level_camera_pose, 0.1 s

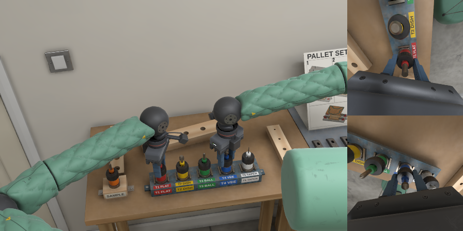R 114 948 922, 0 100 0, 75 0 66, 40. L -108 949 893, -1 100 0, -25 0 -97, 42. Base. Camera 1041, -4 63 78, 100 7 0
R529737480500600500575500566040 L473737473499600500475500403042 B500500500

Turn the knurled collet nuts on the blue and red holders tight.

R529737480500600500598500520030 L473737473500600500430500428032
